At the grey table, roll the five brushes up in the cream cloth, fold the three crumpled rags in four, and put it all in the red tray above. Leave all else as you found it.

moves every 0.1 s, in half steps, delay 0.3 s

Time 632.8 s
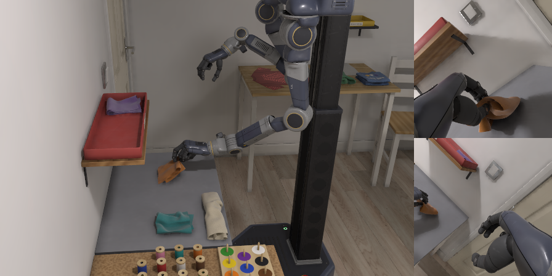C527 R502658712475597491409474466040t515519624i524574625m506574625r490541566l479539560e599650699 L472720635432574496574568504000t516457622i523441625m507442624r490457556l478458551e584658607

L534516502500500492500
L534516502500500492500
L534516502500500490500
L530514502502500490500
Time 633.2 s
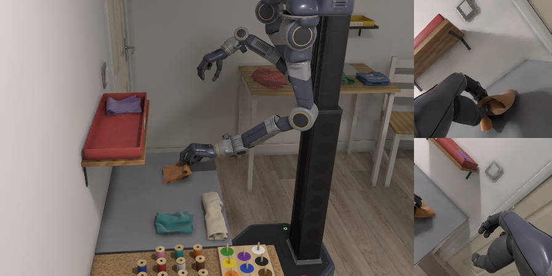C527 R502658712475597491409474466040t515519624i524574625m506574625r490541566l479539560e599650699 L480725636438578496578562504000t516457622i523441625m507442624r490457556l478458551e590658607

L528512502502500488500
L528510502500500488500
L528508502500500488500
L528508502500500488500
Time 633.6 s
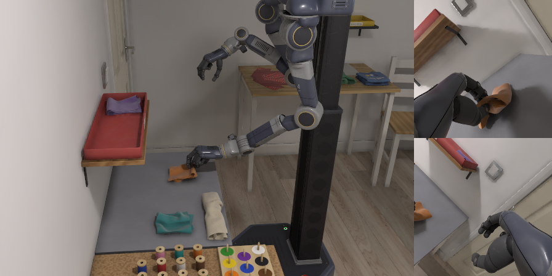C527 R502658712475597491409474466040t515519624i524574625m506574625r490541566l479539560e599650699 L487728636443582497582557504000t516457622i523441625m507442624r490457556l478458551e593657608

L526508502500500490500
L516504502502500494500
hold
hold
